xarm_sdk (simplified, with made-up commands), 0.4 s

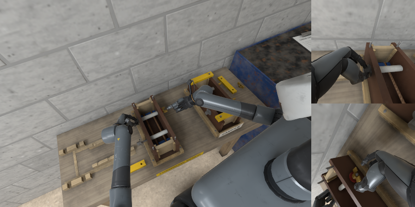R 561 -106 90, 24 95 -22, 38 -30 -88, 41, tips 17 7 124, 27 84 125, 6 44 75, -13 40 67. L 604 106 86, -9 -63 -77, -99 -2 13, 5, tips 16 -29 123, 24 -57 125, 6 -45 63, -14 -43 56. Base. Camera 99 185 931, 52 -23 -82, -53 -84 -10
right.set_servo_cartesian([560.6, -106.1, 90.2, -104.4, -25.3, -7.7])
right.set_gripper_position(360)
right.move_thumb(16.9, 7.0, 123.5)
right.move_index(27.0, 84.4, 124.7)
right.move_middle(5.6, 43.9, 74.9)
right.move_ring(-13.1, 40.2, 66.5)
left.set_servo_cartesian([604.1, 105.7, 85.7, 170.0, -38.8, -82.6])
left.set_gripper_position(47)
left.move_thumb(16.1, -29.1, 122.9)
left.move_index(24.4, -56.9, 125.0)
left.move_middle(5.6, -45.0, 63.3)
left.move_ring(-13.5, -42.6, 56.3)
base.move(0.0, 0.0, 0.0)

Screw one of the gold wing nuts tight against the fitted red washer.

right.set_servo_cartesian([558.9, -107.4, 91.6, -113.7, -37.3, 6.5])
right.set_gripper_position(361)
right.move_thumb(17.1, 6.9, 123.4)
right.move_index(27.4, 84.6, 124.7)
right.move_middle(5.6, 44.0, 74.5)
right.move_ring(-13.3, 40.2, 66.7)
left.set_servo_cartesian([603.9, 105.6, 85.4, 170.0, -38.9, -82.9])
left.set_gripper_position(0)
left.move_thumb(20.8, -58.9, 110.3)
left.move_index(22.4, -25.9, 107.9)
left.move_middle(5.6, -45.0, 63.7)
left.move_ring(-13.4, -42.5, 56.6)
